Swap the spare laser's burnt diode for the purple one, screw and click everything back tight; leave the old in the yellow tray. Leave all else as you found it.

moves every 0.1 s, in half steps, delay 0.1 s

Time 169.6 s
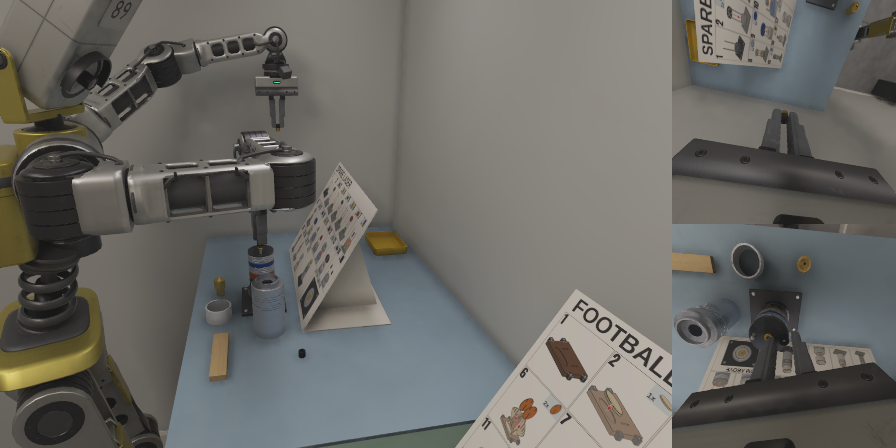C521 R459597480500600500434500575022e484542412 L462543552500600500402500481010e394503534

R500500500500382500500
R500500500500384500500
R500500500500392500500
R500500500500432500500
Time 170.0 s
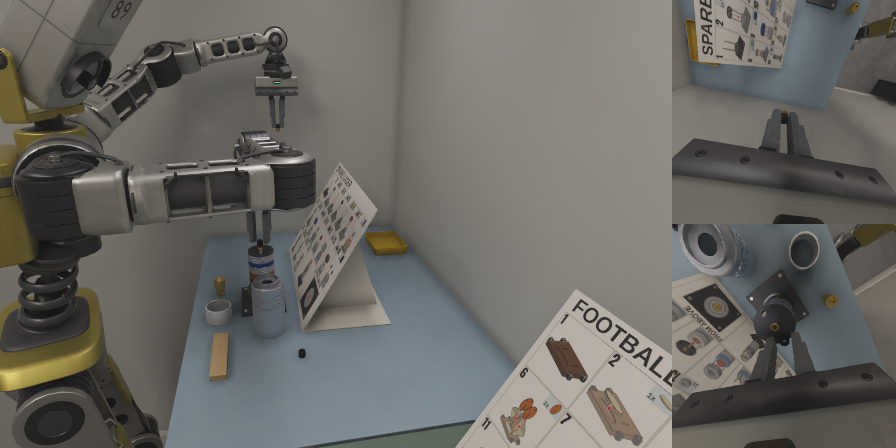C521 R458597480500600500400500508022e484542412 L462543552500600500402500481010e394503534

R500500500500482500478
R500500500500544500500
R503500501499594498500
R503500501499616498500
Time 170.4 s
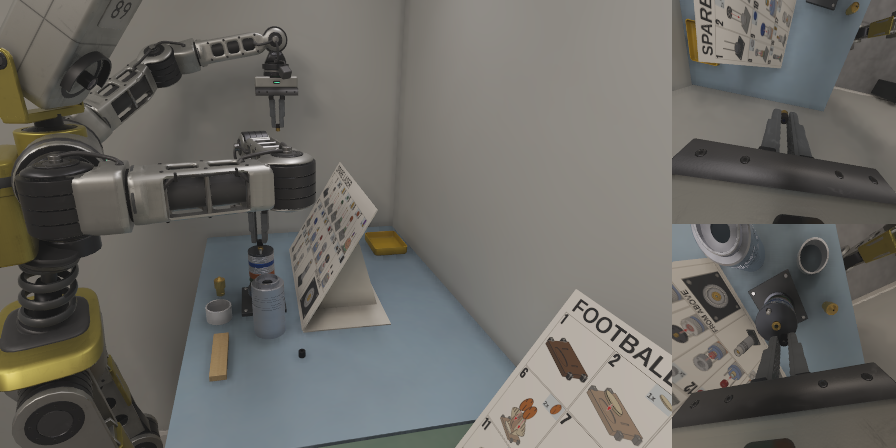C521 R458597480500600500403500523013e483543413 L461543552500600500402500481010e393503534

R503500501500618500500
R503500501500618500500e500492500 Le499500498
R503500501500618500500
R503500501499618498500
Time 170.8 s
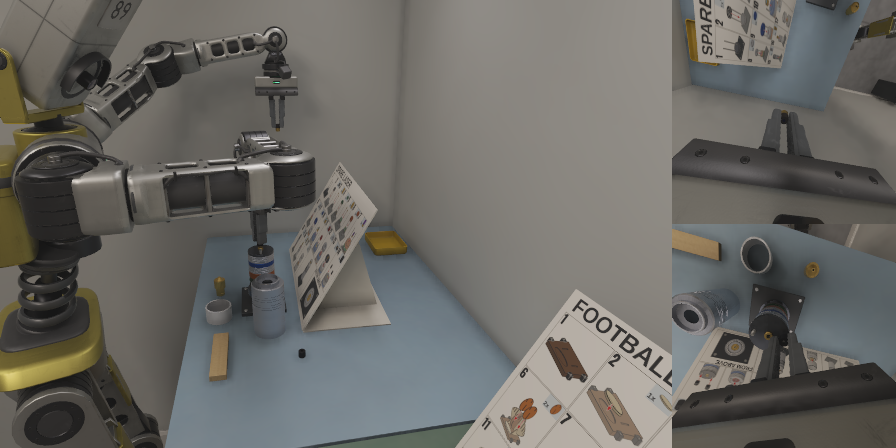C521 R458597480499600500447500585013e483542413 L461543552500600500402500481010e393503534

R503500501499618498500
R503500501499618498500
R502500499500618500500
R502500499500618500500
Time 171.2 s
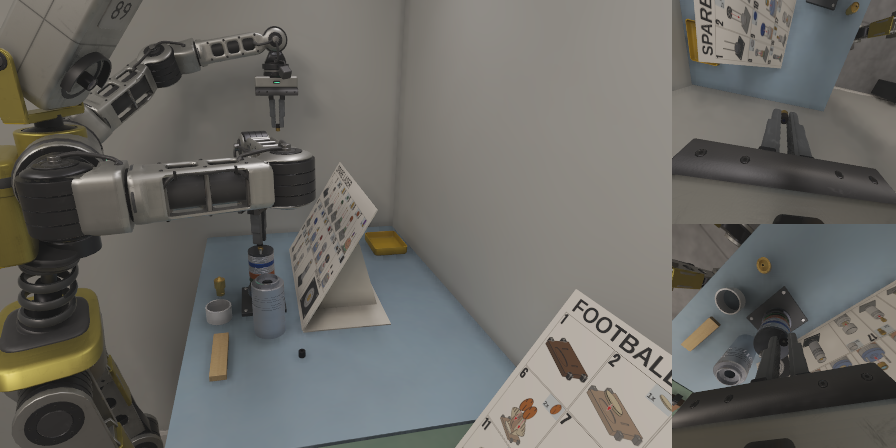C521 R458597480499600500532500595013e483542413 L461543552500600500402500481010e394503534

R502500499499618498500
R502500499499618498500
R502500499499618498500
R502500499500618500500
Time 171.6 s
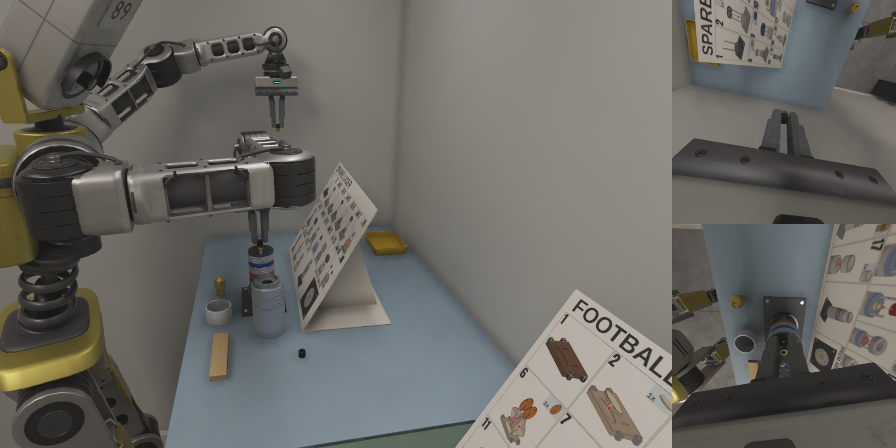C521 R458597480500600500597500524013e483542413 L462543552500600500402500481010e394503534

R502500499500618500500
R502500499499618498500
R502500499500618500500
R502500499500618500500e501492497
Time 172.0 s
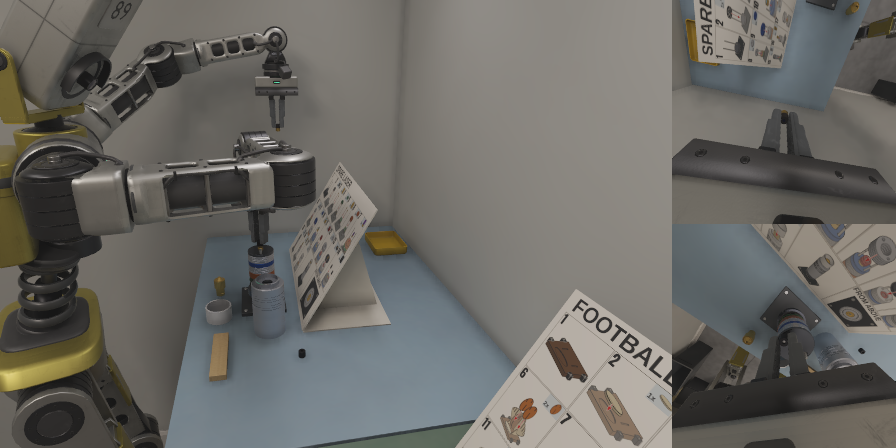C521 R458597480500600500580501440013e484542412 L462543552500600500402500481010e394503534

R502500499500618500500
R502500499500618500500
R502500499498618501500
R502500499498616501500
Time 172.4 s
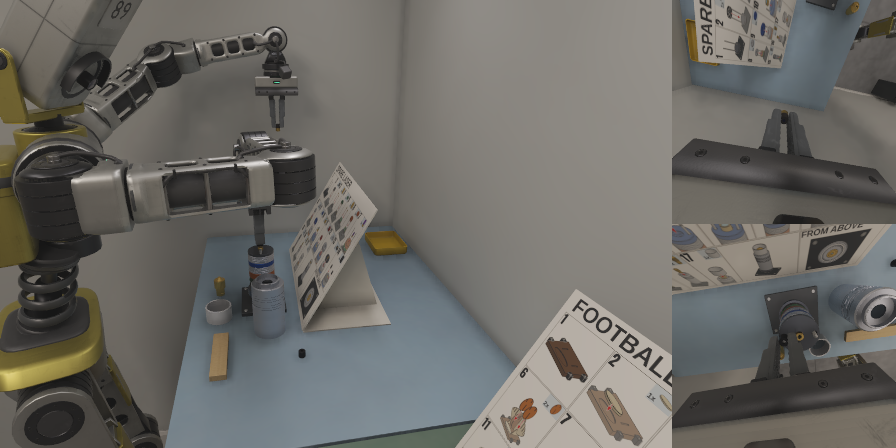C521 R458597480500600500504500400013e484541412 L462543552500600500402500481010e394503534

R502500499499616498500
R502500499499618498500
R502500499500610500500
R502500499500570500500
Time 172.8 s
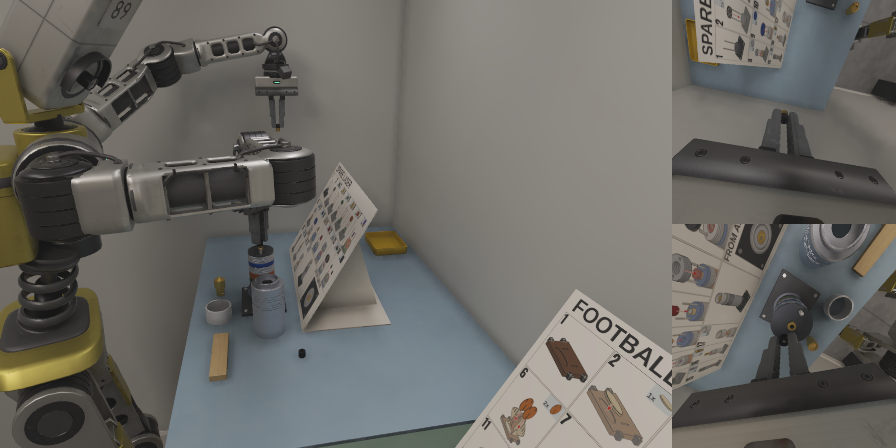C521 R458597480500600500427500432013e484541412 L461543552500600500402500481010e394503534

R502500499500518500510
R502500499500454500500
R500500500500406500500
R499500503500386500500
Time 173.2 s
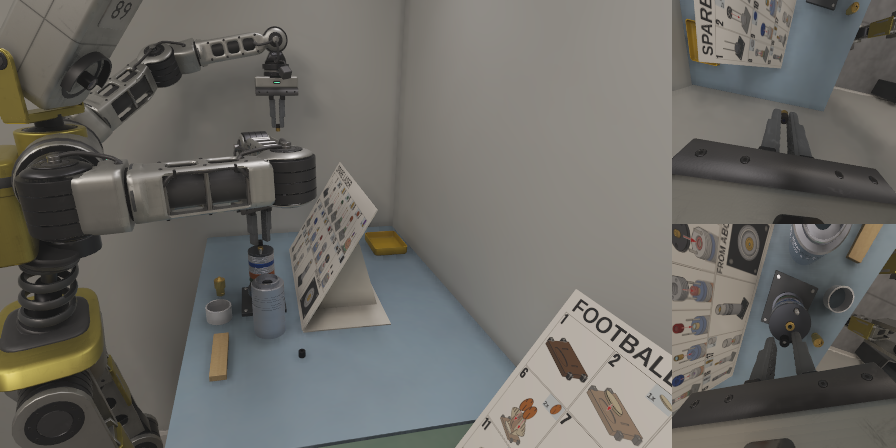C521 R459597480500600500446500416023e484541412 L462543552500600500402500481010e394503534

R499500503500382500500
R500500500500382500500
R500500500500382500500
R500500500500382500500
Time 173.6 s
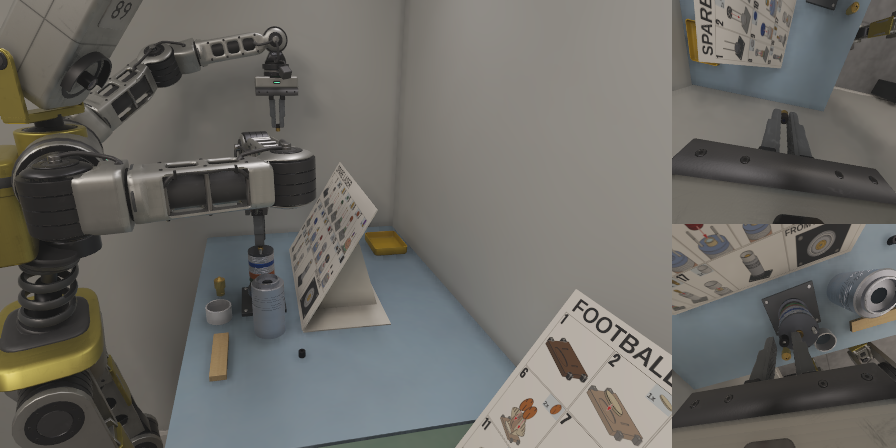C521 R459597480500600500531500405023e484541413 L462543552500600500402500481010e394503534

R498500501500382500500
R500500500502382499500
R500500500502382499500
R499500498500382500500
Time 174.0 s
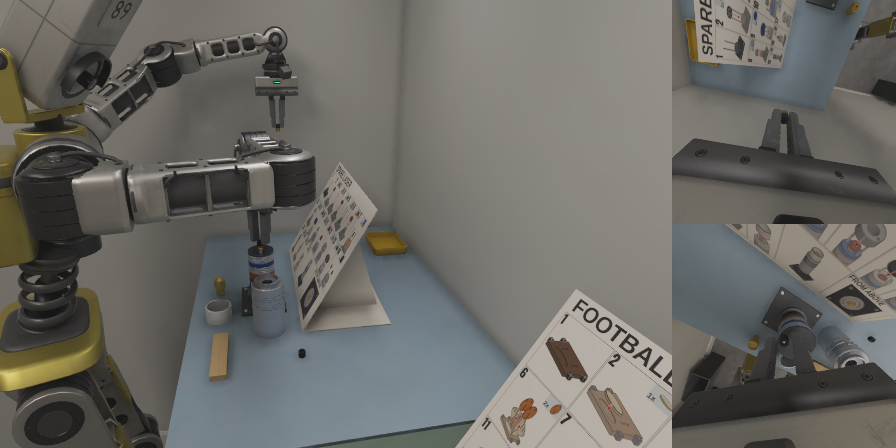C521 R459597481500600500589500454023e483542413 L462543552500600500402500481010e394503534

R499500498500382500500
R500500500500382500500
R500500500500382500500
R500500500500382500500
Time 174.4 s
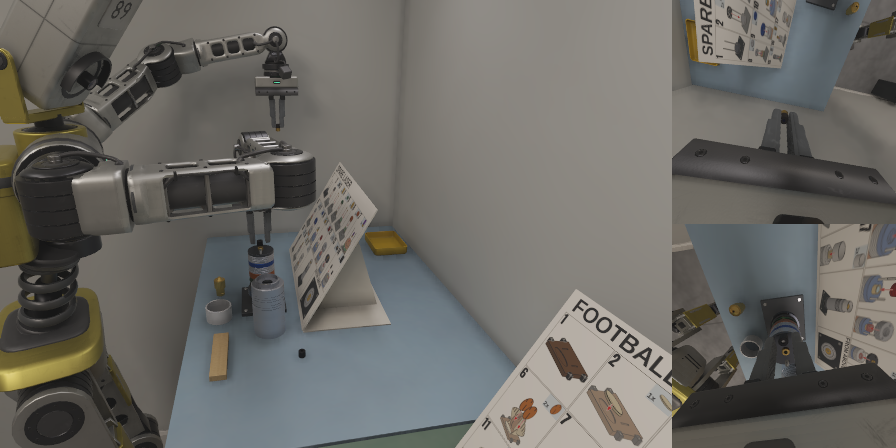C521 R459597480500600500587500550023e484542413 L462543552500600500402500481010e394503534

R500500500500382500500
R500500500500384500500
R500500500500384500500
R500500500500382500500
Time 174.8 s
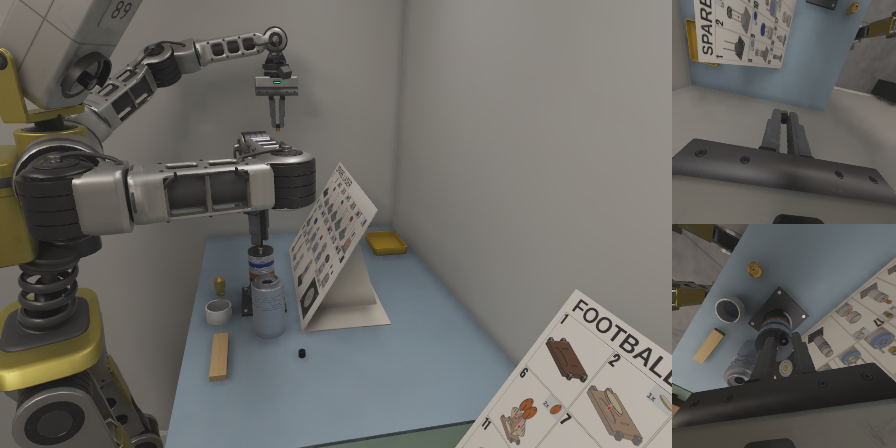C521 R458597480500600500517500599023e484542413 L462543552500600500402500481010e394503534

R500500500500382500500
R500500500500382500500
R500500500500382500500
R500500500500382500500
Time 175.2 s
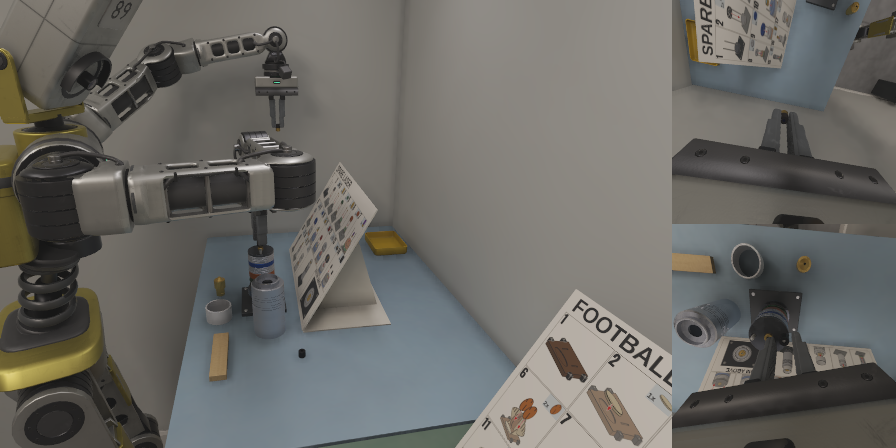C521 R458597480500600500443500582023e484542413 L462543552500600500402500481010e394503534

R500500500500390500500
R500500500500432500500
R500500500500476500500
hold
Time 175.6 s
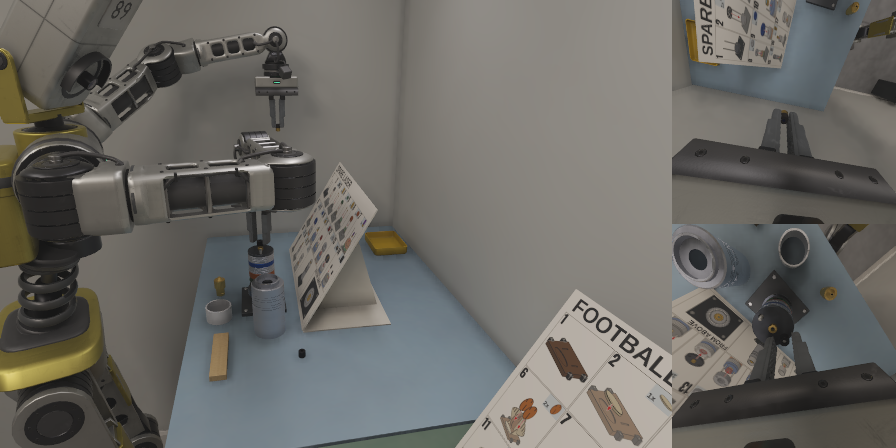C521 R458597480500600500405500531023e484542412 L462543552500600500402500481010e394503534

hold
R500500500500550500477
R500500500500598500500
R502500499500616500500
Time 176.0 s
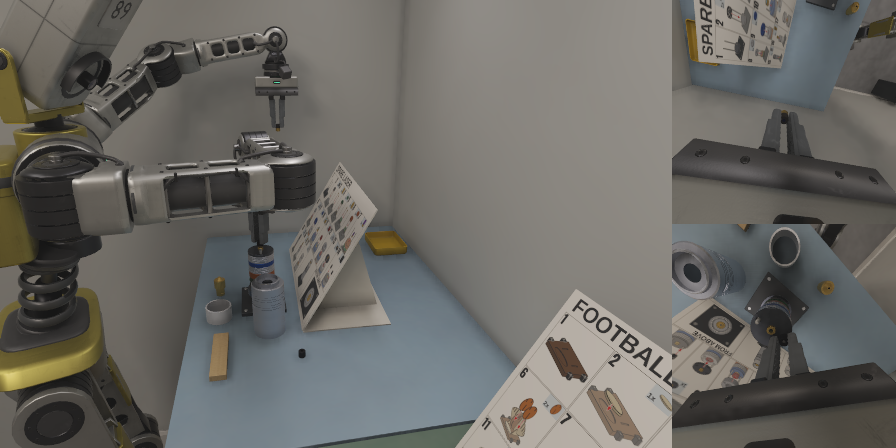C521 R458597480500600500416500554013e484543413 L462543552500600500402500481010e394503534

R502500499500618500500e500492500 Le499500498
R502500499500618500500
R502500499500618500500
R502500499500618500500
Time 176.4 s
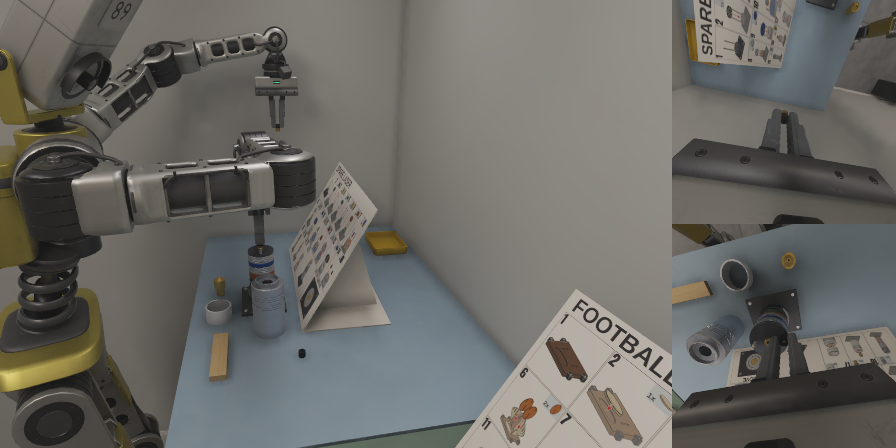C521 R458597480500600500499500600013e484542412 L461543552500600500402500481010e394503534

R502500499500618500500
R502500499500618500500
R502500499498618501500
R502500499498618501500
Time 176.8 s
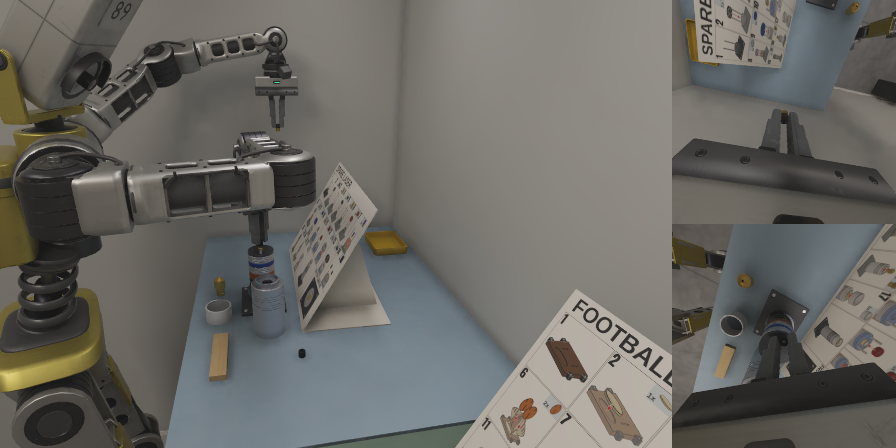C521 R458597480500600501570500572013e484542412 L462543552500600500402500481010e394503534

R502500499499618498500
R502500499499618498500
R502500499500618500500
R502500499500618500500
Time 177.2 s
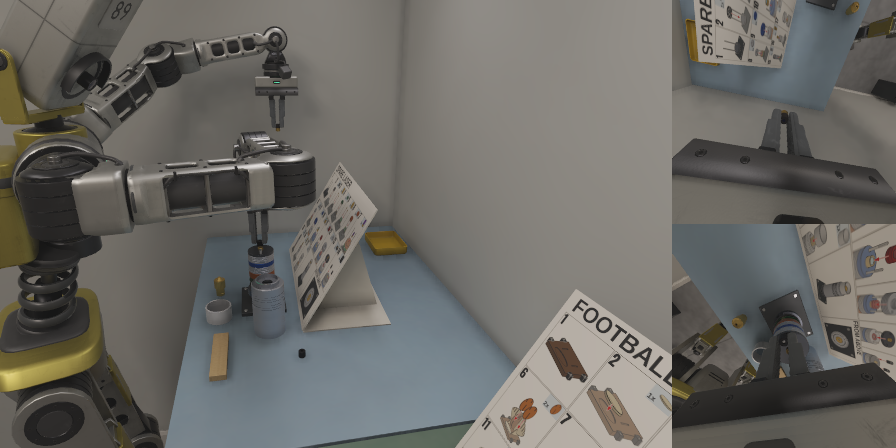C521 R458597480500600500598500480013e484542412 L461543552500600500402500481010e394503534

R502500499500618500500e500492500
R502500499500618500500
R502500499498618501500
R502500499498618501500
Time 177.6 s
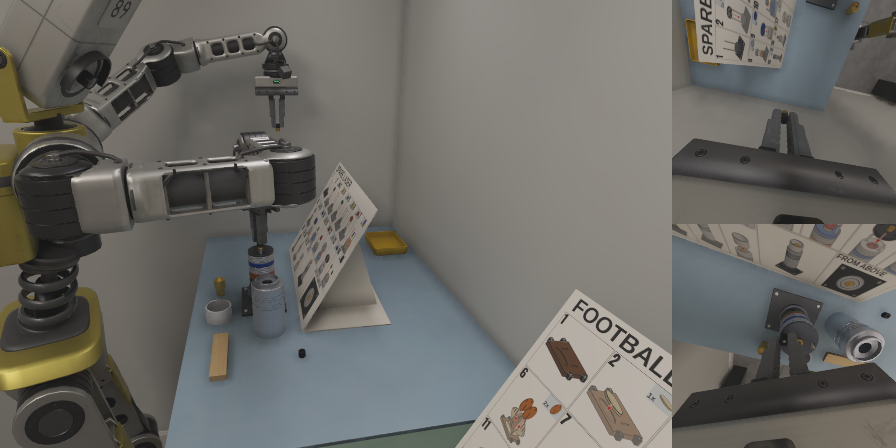C521 R458597480500600500547500412013e484541412 L461543552500600500402500481010e393503534

R502500499500618500500
R502500499500618500500
R500500500500612500500
R500500500500570500500
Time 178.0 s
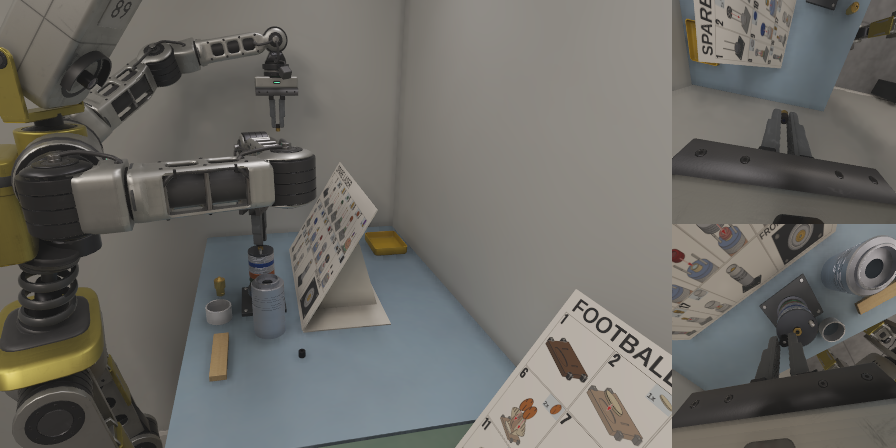C521 R459597480500600500473500404013e484541412 L462543552500600500402500481010e393503534

R498500501500526500500
hold
hold
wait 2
R500500500500534500500
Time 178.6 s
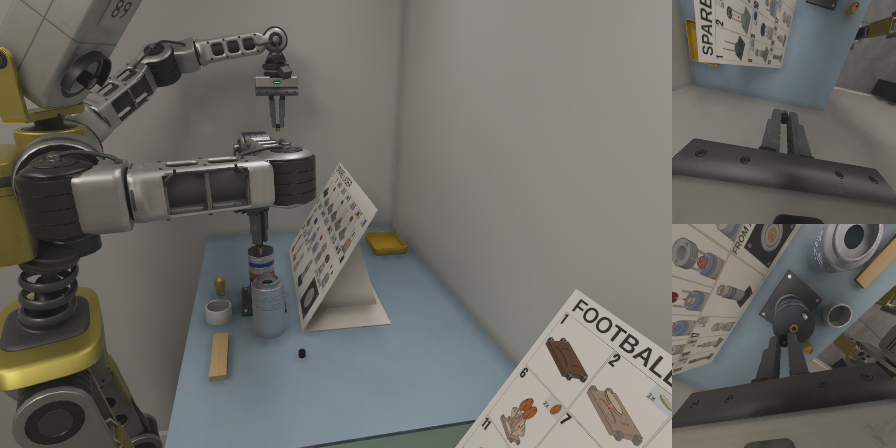C521 R459597480500600500453500412012e484541412 L462543552500600500402500481010e393503534

R498500501500562500500
R501500502500548500500
hold
hold
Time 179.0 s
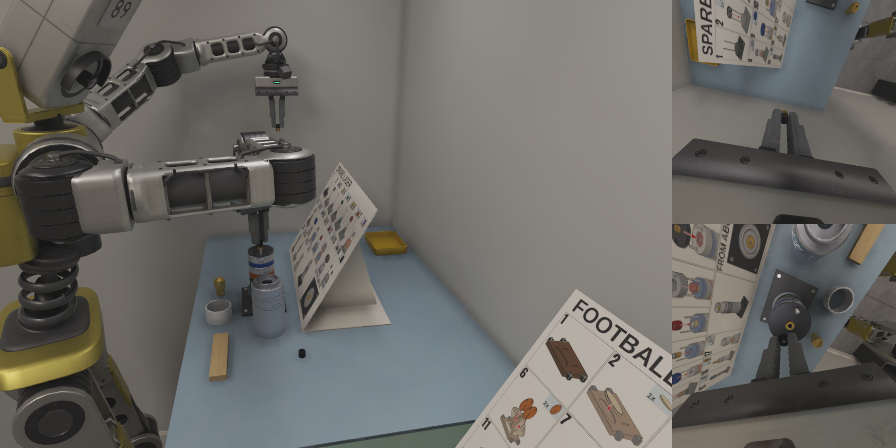C521 R458597480500600500430500429013e483541413 L462543552500600500402500481010e393503534

R500500500500502500500
hold
R500500500500502500511
hold
hold
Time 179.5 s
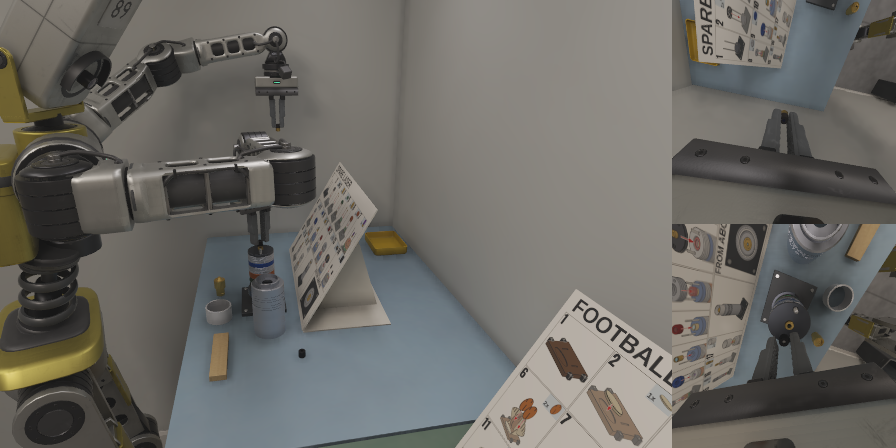C521 R458597480500600500428500430024e483541413 L462543552500600500402500481010e393503534

hold
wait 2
R503478496500488500500
R504458491500474500500
R514456475500458500500
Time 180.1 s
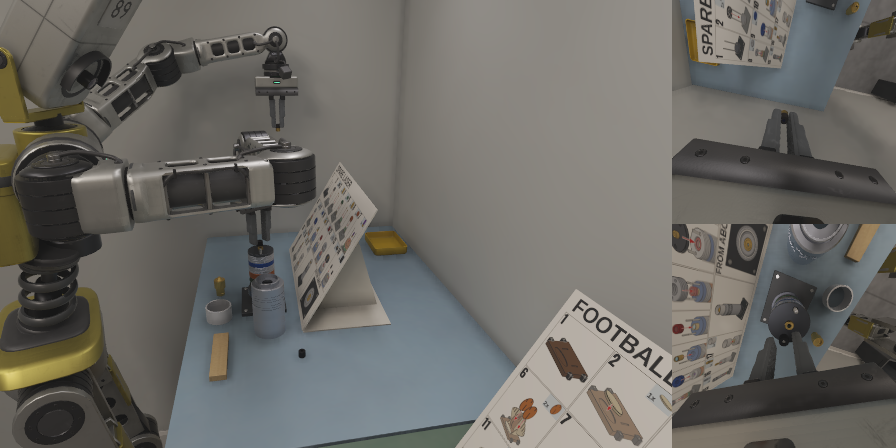C521 R459596480500600500431500428024e484540412 L462543552500600500402500481010e393503534

R525464453500442500511
R537478429500426500500
R544494411500414500500
R548506402500408500500
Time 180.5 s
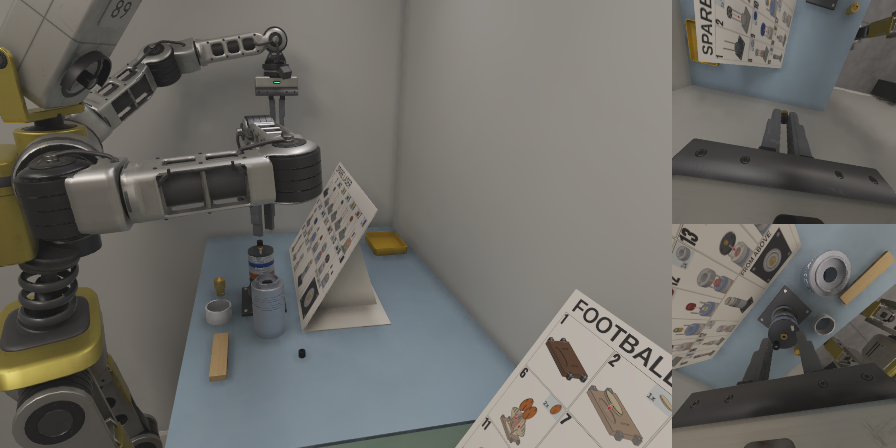C521 R465588468500600500474500403035e488537396 L462543552500600500402500481010e393503534

R551512399500404500500
R550514401497404499500
R549516404497406499500
R543522414500412500500
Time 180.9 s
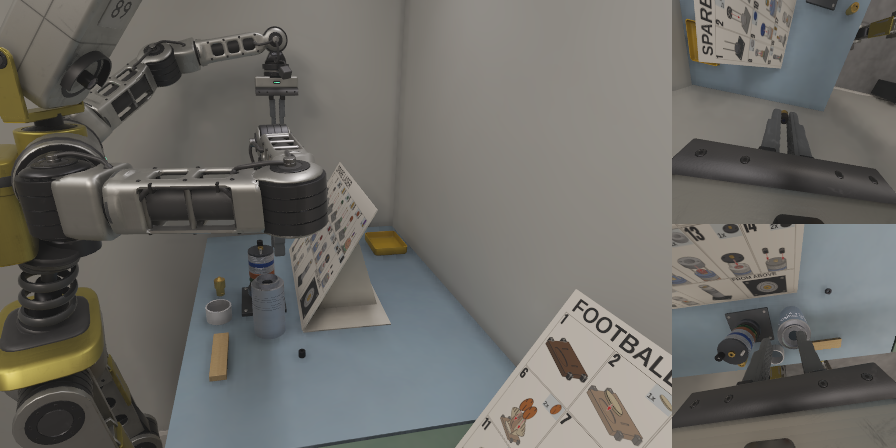C521 R474590449500600501535500406035e488540378 L462543552500600500402500481010e393503534

R537534424500420500500
R531550439497424499500
R526564450499424498500e482518448
R519580463500420500500e485522463
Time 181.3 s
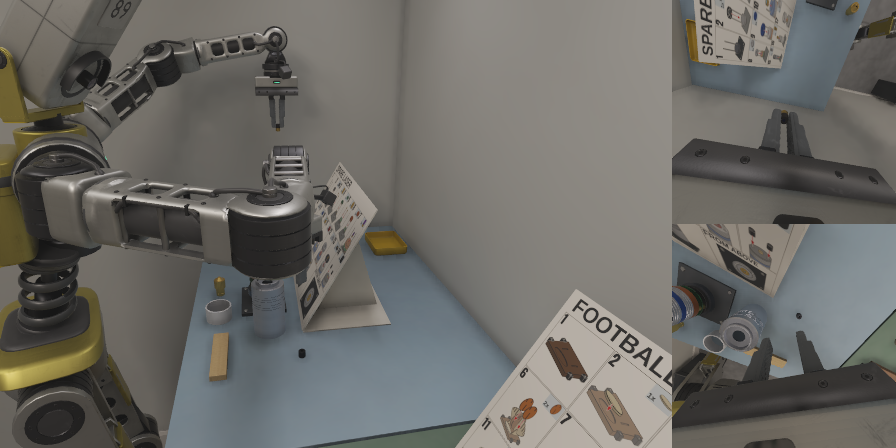C521 R483599431500600500587500451035e483545357 L462543552500600500402500481010e394503534

R515592472500416500500e489530479
R509594482500416500500e494530492
R503588489500424500500e497526499
R503564496500446500500
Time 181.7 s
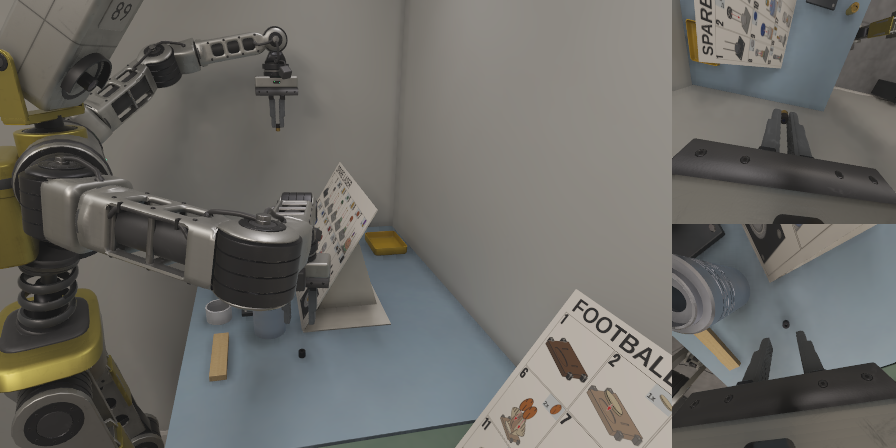C521 R486619425500600500600500510035e482551354 L462543552500600500402500481010e394503534

R502540499500470500500
R500518500500488500500
hold
hold
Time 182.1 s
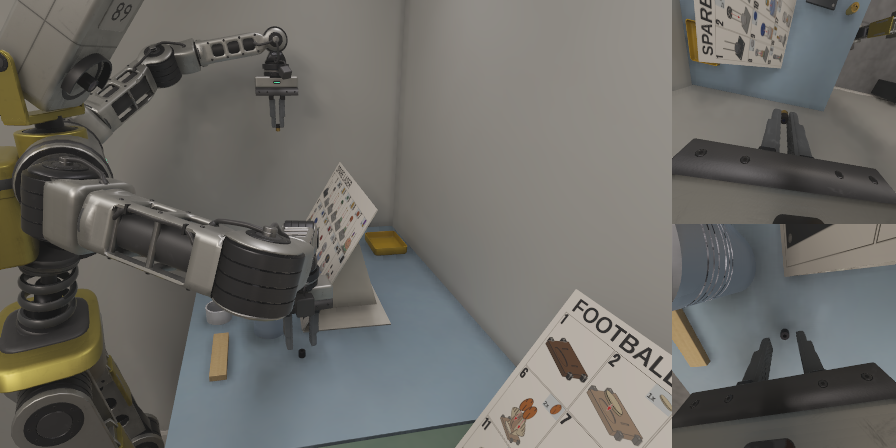C521 R486626425500600500595500530035e482553355 L462543552500600500402500481010e394503534

R500500500
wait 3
R500508500
R501518502
R501520502
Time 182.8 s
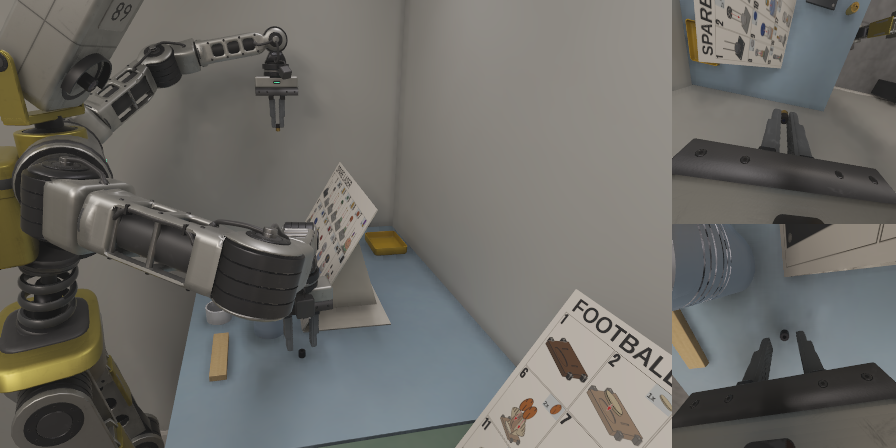C521 R486628425500600500595500530035e482553355 L462543552500600500402500481010e394503534

R500518500
hold
R500504500
hold
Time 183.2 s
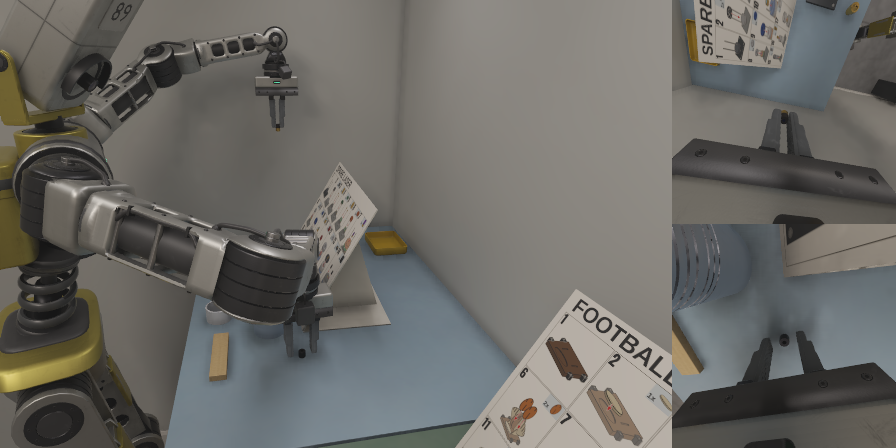C521 R486631425500600500596500530035e482555356 L462543552500600500402500481010e394503534

hold
R500500500500500500466
hold
hold
hold
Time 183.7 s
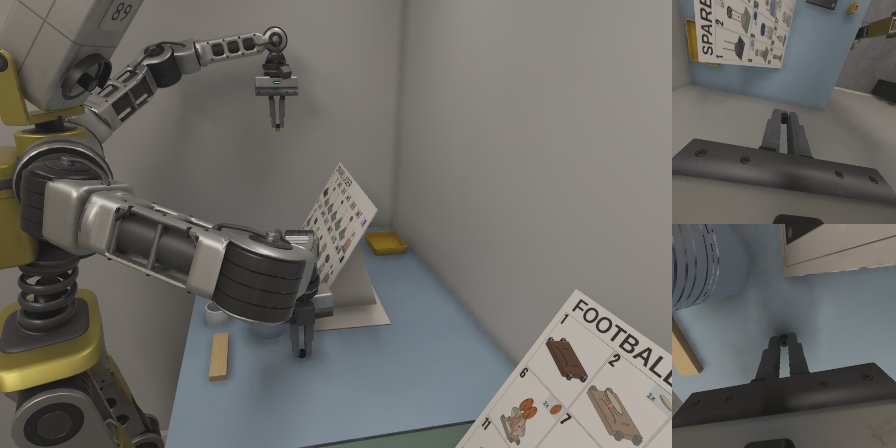C521 R486631425500600500596500530013e482555356 L462543552500600500402500481010e394503534

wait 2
R500482500500488500500
R498462501502472499500
R499440503502446499500
R497424504500422500500
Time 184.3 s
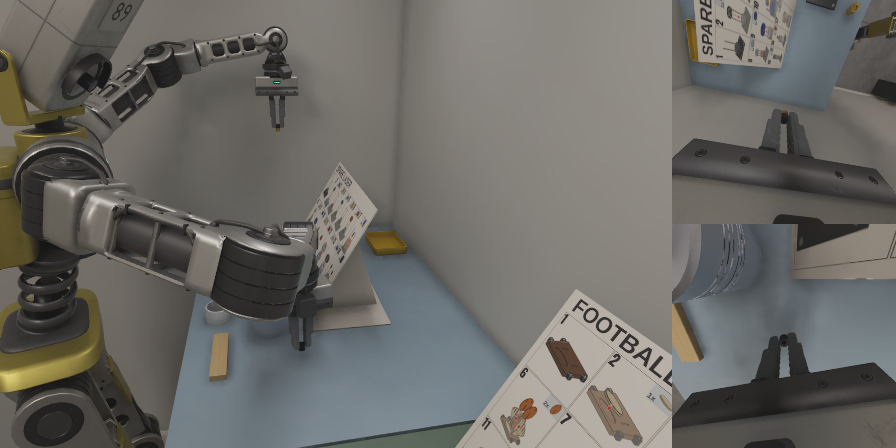C521 R486623425500600501587500550013e482552355 L462543552500600500402500481010e394503534

R494416510498408501500
R489416517498404501500
R484420526500404500500e511462521
R482426534500406500500
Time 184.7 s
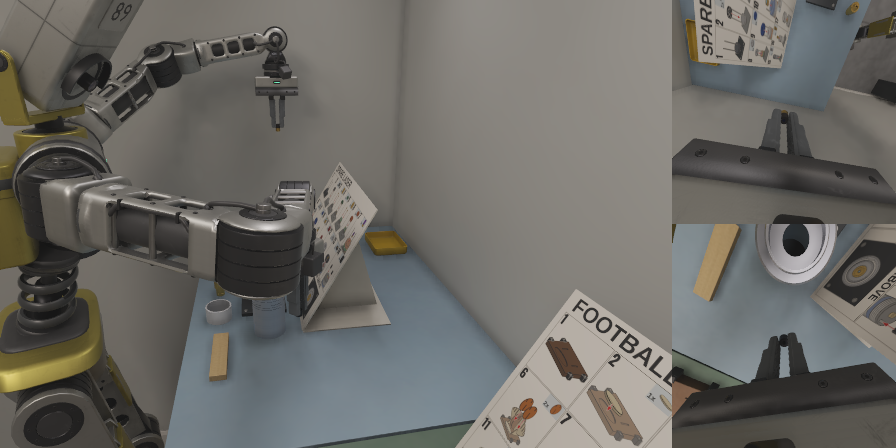C521 R484605429500600501533499594013e483544356 L462543552500600500402500481010e394503534

R474436545500406500500
R468448555500404500500
R464462564500404500500
R460474571500406500500
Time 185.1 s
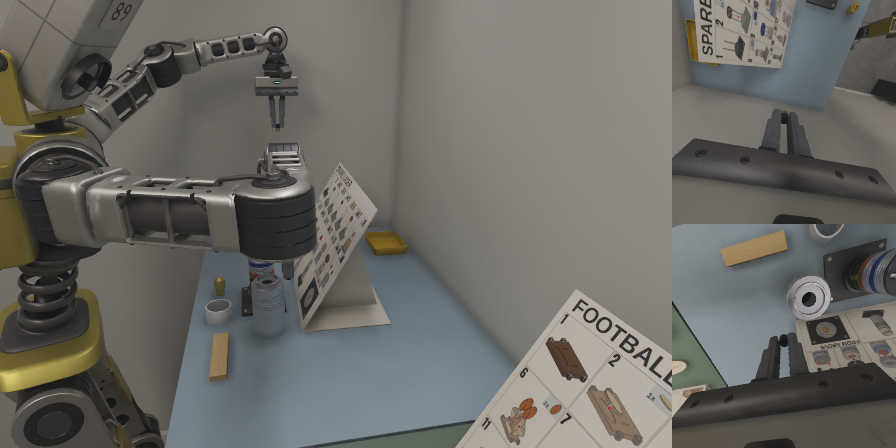C521 R478594438500600500471500596013e486540365 L462543552500600500402500481010e394503534

R459482573500406500500e511486585
R457484572500404500500
R457486572500402500500
R458490574500404500500
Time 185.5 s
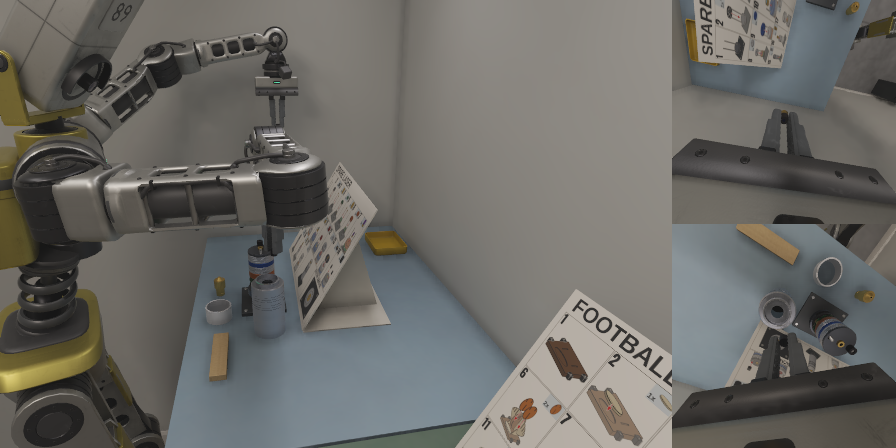C521 R468589456500600500410500544013e489537387 L462543552500600500402500481010e394504534

R460498571500410500500
R465506562502420499500
R478516539503444501500
R489522517503468501500
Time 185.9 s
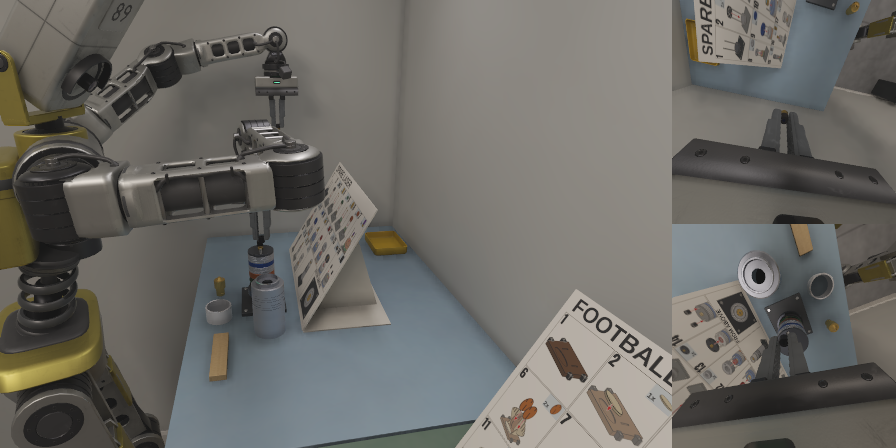C521 R461591469500600500401500488013e487539402 L461543552500600500402500481010e394504534

R497514504500486500500
R500504500
hold
hold
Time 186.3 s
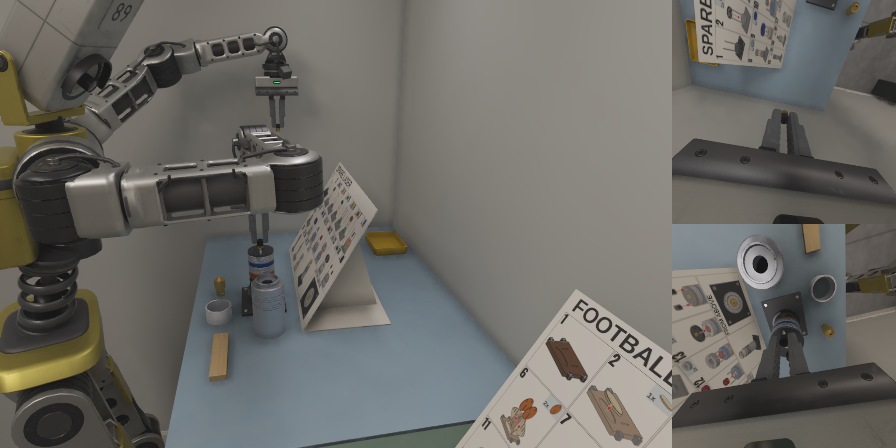C521 R460593470500600500402500482013e487540403 L462543552500600500402500481010e394504534

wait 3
R499510498
R501520497
R501522497
R500518500
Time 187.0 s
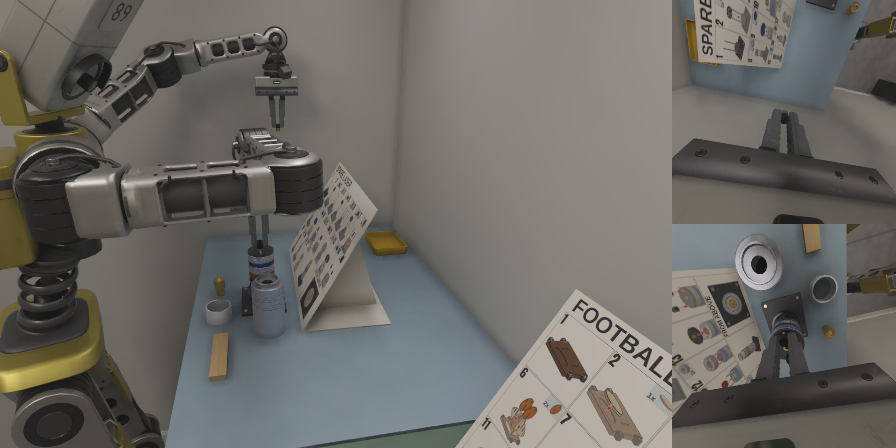C521 R461595469500600500402500482013e487541402 L462543552500600500402500481010e394504534

hold
R499504498500500500500
hold
hold
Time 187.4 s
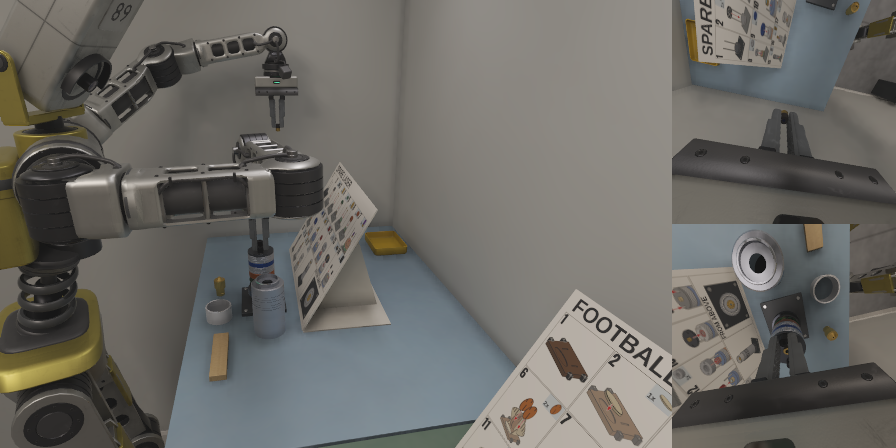C521 R461597470500600500402500482013e487542402 L462543552500600500402500481010e394504534

R500504500500548500500
R500504500500598500500e500494500
R500504500500618500500
R502504499500618500500
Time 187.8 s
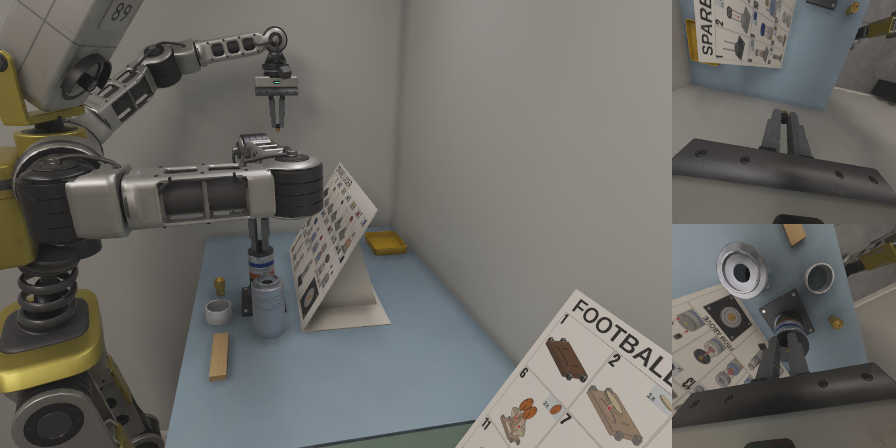C521 R460597470500600500404500528013e487541402 L461543552500600500402500481010e394503534

R502504499500618500500
R502504499500620500500
R502504499500620500500
R502504499500620500500
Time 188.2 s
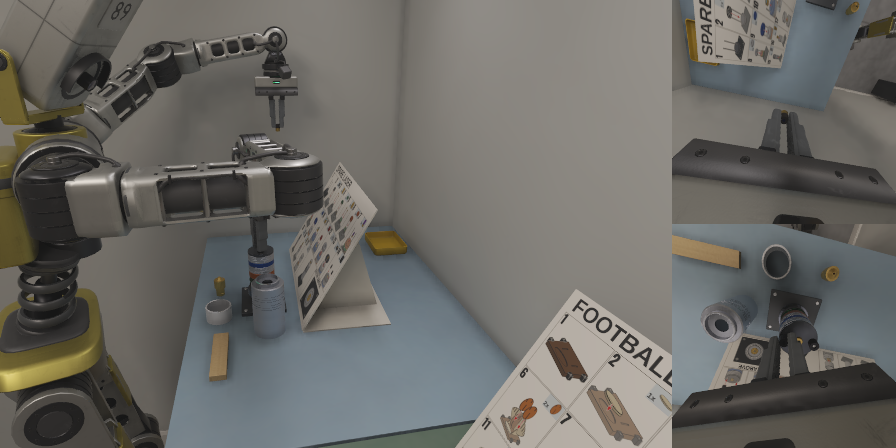C521 R460597470500600500451500587013e487541402 L461543552500600500402500481010e394503534

R502504499500620500500e501496497
R503504496500618500500
R503504496500618500500
R503504496500620500500
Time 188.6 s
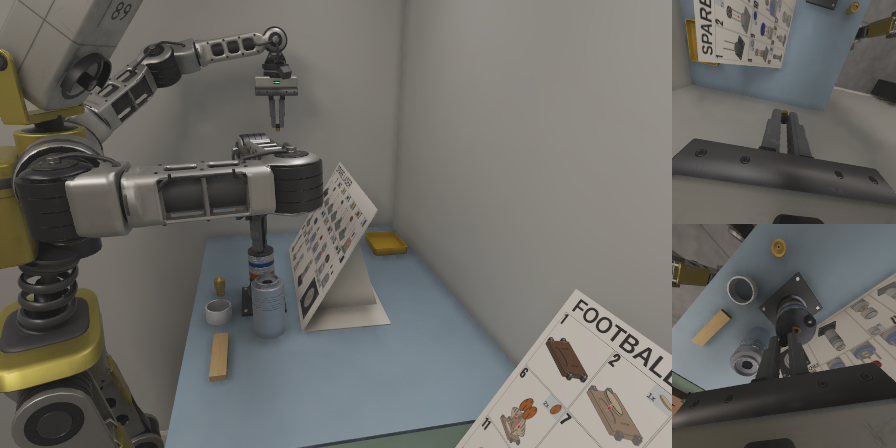C521 R460597470500600500546500589013e487541402 L461543552500600500402500481010e394503534

R503504496500620500500
R503504496500620500500
R501504497498620501500e501494497
R501504497498620501500
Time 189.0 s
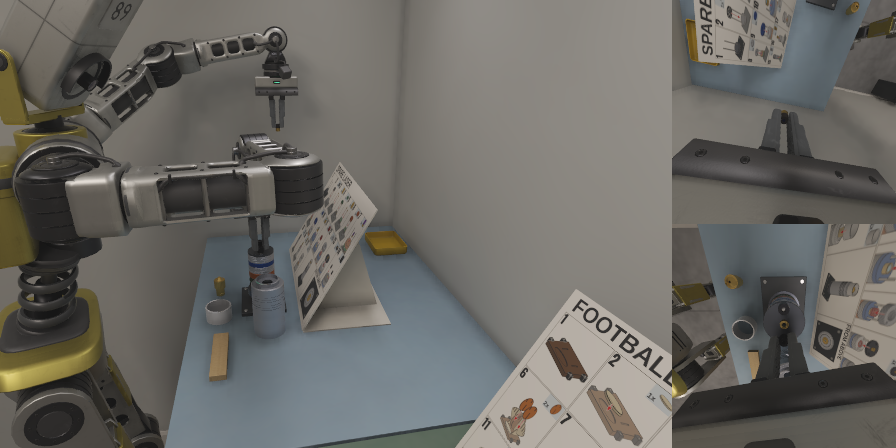C521 R460597470500600501598500520012e487540402 L461543552500600500402500481010e394503534

R501504497498620501500
R501504497500618500500
R501504497500618500500
R501504497498620501500
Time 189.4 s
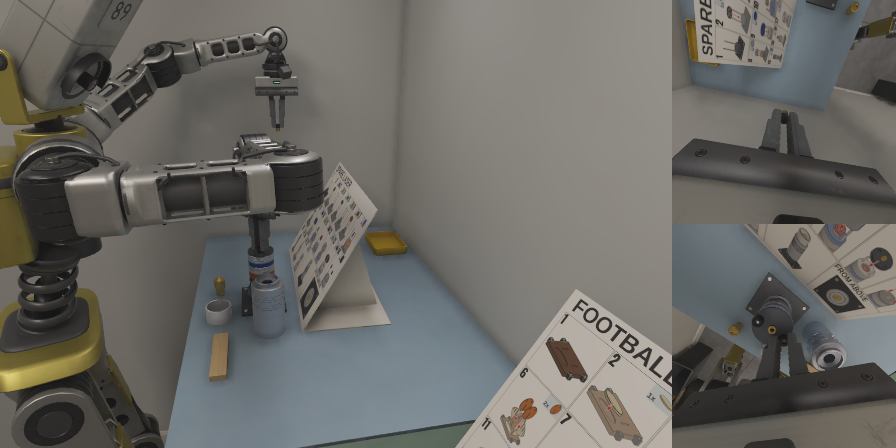C521 R460597470500600501578501437012e487540402 L462543552500600500402500481010e394503534

R501504497498620501500
R501504497498620501500
R501504497498620501500e501494497
R501504497498618501500
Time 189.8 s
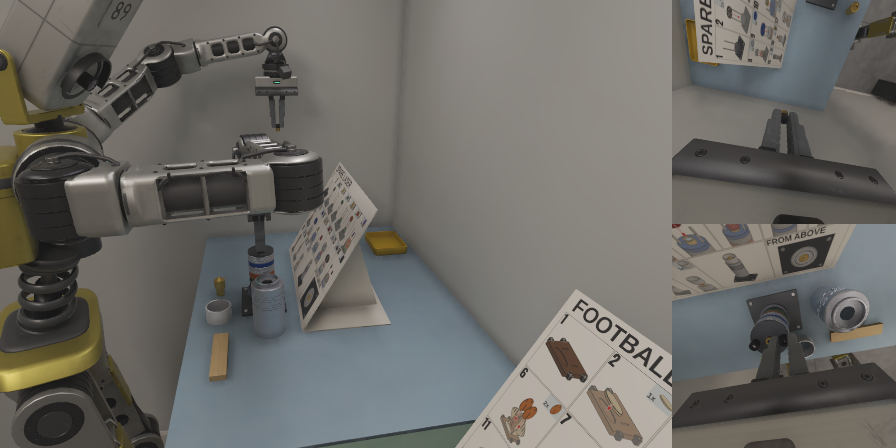C521 R460597470500600501499501400012e487539402 L461543552500600500402500481010e394503534

R501504497498618501500
R501504497498612501500
R501504497500570500500
R501504497500526500500
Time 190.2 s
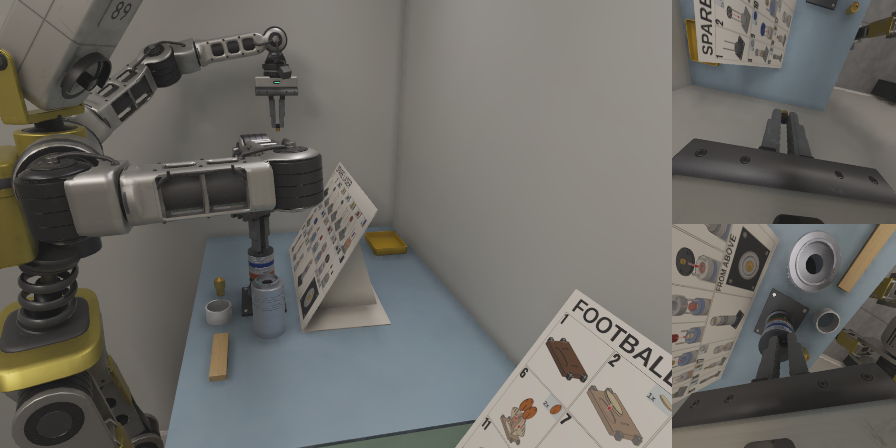C521 R460597470500600501427500432012e487539402 L461543552500600500402500481010e394503534

hold
hold
R501502497498452501510
R501500497498402501500
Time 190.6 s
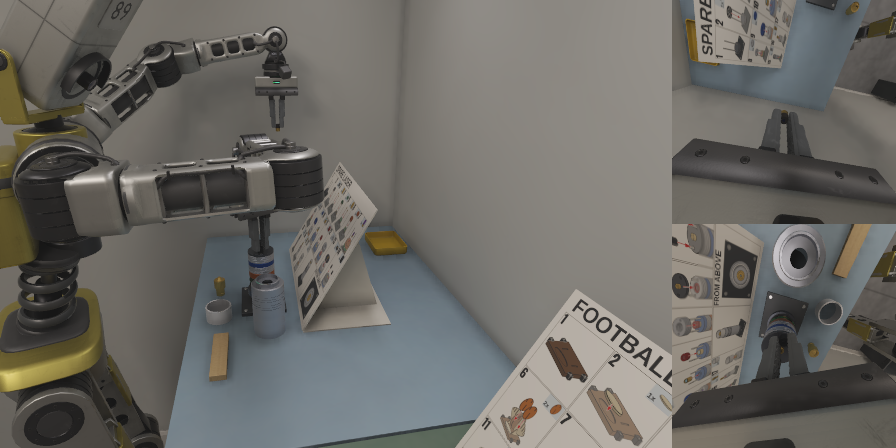C521 R460597470500600501424501435012e487539402 L461543552500600500402500481010e394503534

R499498498500384500500
R500498500500382500500
R500500500499382498500
R500500500502382499500
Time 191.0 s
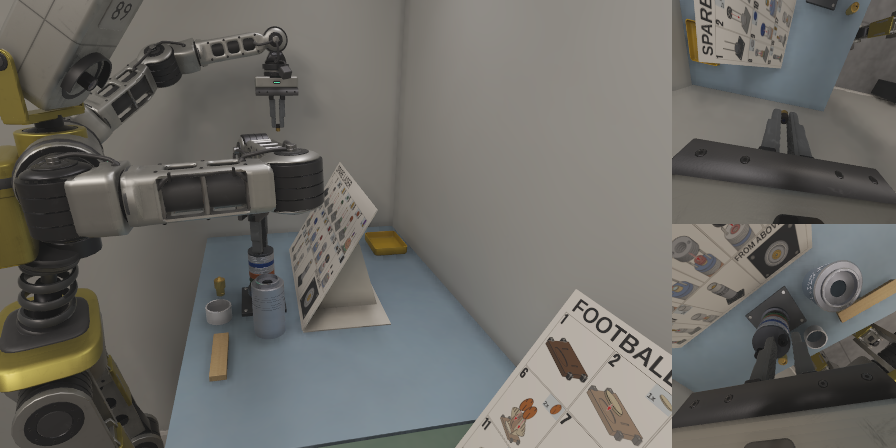C521 R461597469500600500504500400022e487540402 L462543552500600500402500481010e394503534

R500500500500382500500
R500500500500382500500e501496497
R498500501500382500500
R500500500500382500500
